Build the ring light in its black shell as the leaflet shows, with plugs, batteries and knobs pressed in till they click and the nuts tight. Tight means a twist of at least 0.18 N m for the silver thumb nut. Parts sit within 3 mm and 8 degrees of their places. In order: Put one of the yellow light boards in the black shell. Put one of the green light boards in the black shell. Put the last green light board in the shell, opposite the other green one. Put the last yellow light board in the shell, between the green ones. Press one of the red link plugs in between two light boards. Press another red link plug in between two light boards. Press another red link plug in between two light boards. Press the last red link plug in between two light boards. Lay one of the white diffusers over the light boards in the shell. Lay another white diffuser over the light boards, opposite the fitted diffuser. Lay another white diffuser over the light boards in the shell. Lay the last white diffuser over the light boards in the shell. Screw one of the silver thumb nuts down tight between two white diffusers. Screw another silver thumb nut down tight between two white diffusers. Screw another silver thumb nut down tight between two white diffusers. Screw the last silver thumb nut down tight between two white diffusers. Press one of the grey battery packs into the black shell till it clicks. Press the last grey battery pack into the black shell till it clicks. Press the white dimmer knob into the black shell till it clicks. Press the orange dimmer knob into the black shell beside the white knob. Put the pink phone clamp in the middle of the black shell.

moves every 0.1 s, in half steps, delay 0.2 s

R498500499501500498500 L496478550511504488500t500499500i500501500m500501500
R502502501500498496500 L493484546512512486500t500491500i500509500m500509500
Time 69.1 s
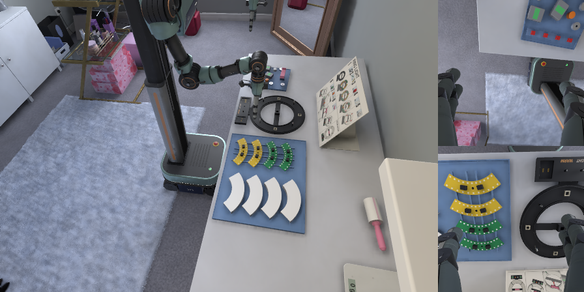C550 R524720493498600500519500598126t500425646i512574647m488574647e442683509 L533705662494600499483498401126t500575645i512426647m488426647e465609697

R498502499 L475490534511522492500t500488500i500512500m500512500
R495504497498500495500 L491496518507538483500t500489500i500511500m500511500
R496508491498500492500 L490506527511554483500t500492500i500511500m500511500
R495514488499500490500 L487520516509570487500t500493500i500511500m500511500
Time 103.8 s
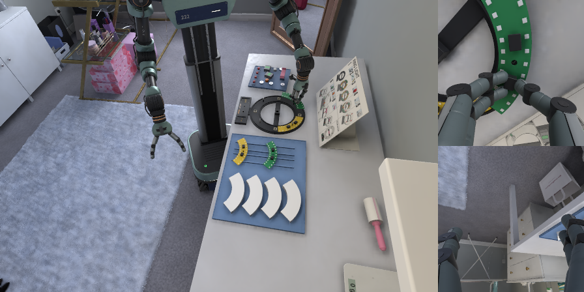C550 R418743447513583446597500523126t500425646i512574647m488574647e391683555 L589761544500600501582499557007t500513645i512488646m488488646e570662608

L497504501
L499508502
L500508500
L498508499
L497510501
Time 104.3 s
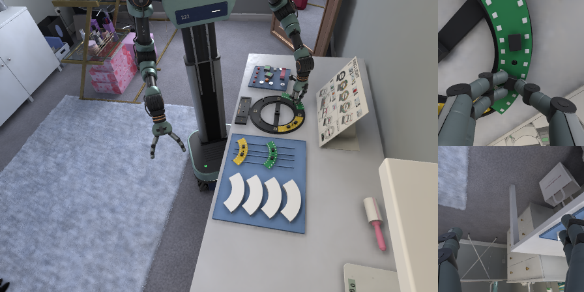C550 R418743447513583446597500523126t500425646i512574647m488574647e391683555 L589763544500600502581499558007t500513645i512488646m488488646e568663607

L499510502
L499508502
L499510502
L499510502
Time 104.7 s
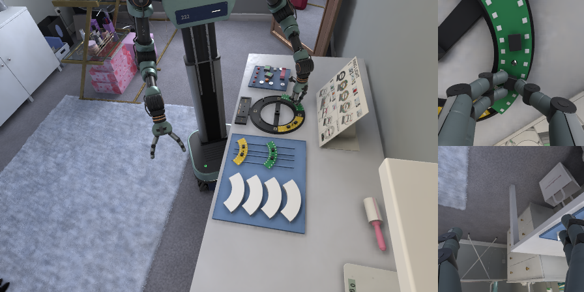C550 R418743447513583446597500523126t500425646i512574647m488574647e391683555 L589765544500600502581499558007t500513645i512488646m488488646e567665607

L497510501
L499508502
L499508502
L499510502
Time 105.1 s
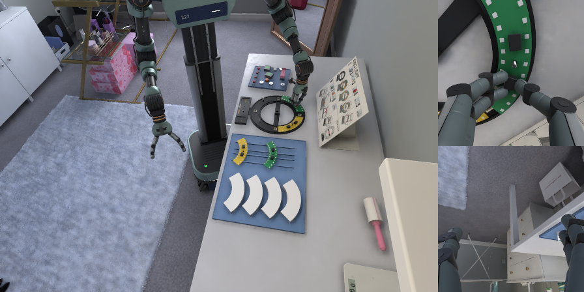C550 R418743447513583446597500523126t500425646i512574647m488574647e391683555 L589768544500600501581499558007t500513645i512488646m488488646e565666605

L499510502
L498508499
L499498502m500503499
Lt500494498i500508497
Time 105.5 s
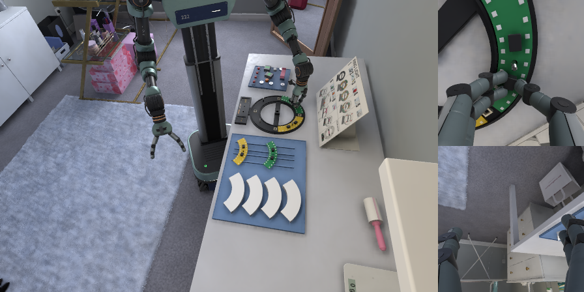C550 R418743447513583446597500523126t500425646i512574647m488574647e391683555 L589770544500600502582499558007t500512645i512488646m488488647e564668604

hold
hold
hold
hold
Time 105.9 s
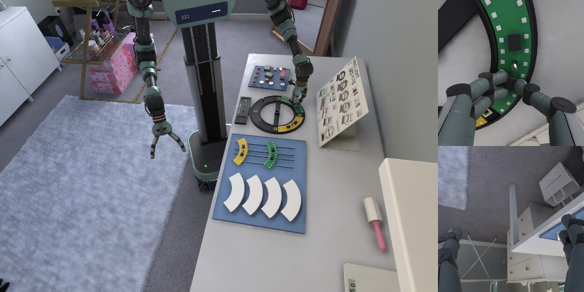C550 R418743447513583446597500523126t500425646i512574647m488574647e391683555 L589770544500600502581499558007t500513645i512488646m488489646e564667605

L498498499t500495498m500502499
hold
L501500498
L500500500
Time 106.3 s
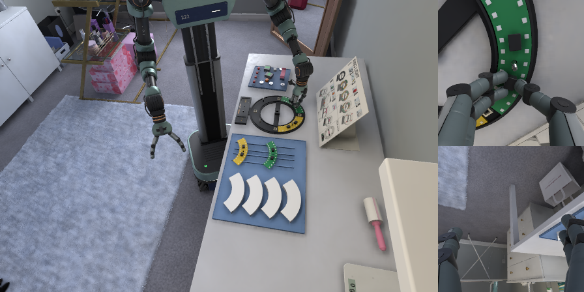C550 R418743447513583446597500523126t500425646i512574647m488574647e391683555 L589770544500600501581499558007t500513645i512488646m488489646e564668604

L496500503
L496500503
L497502501
L498502499
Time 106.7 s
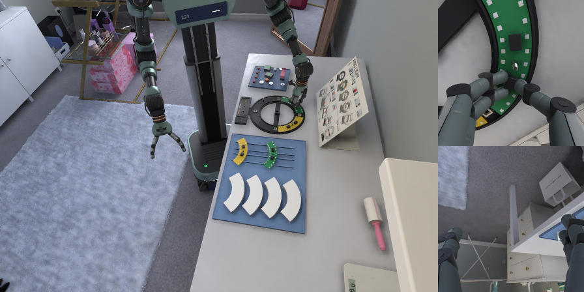C550 R418743447513583446597500523126t500425646i512574647m488574647e391683555 L589770544500600501581499558007t500513645i512488646m488489646e564668604

L498500499
L500500500
L499500502
hold
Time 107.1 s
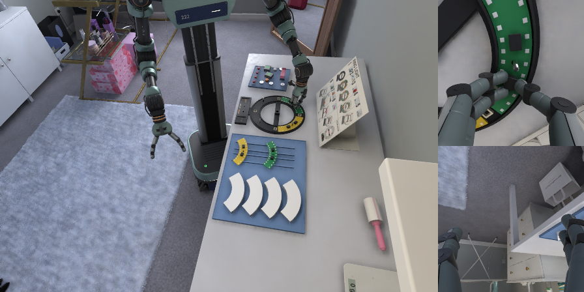C550 R418743447513583446597500523126t500425646i512574647m488574647e391683555 L589771543500600502581499558007t500513645i512488646m488489646e564668604

Lt500494498i500508497
Lm500501500
hold
L499498502t500495498i500506498
Lt500498499i500502499
L499500502t500501500i500499500m500499500
Lt500502500i500498500m500498500
Lt500504500i500497500m500496500
Lt500505500i500496500m500495500
Lt500508500i500494500m500491500
Lt500508501m500491501
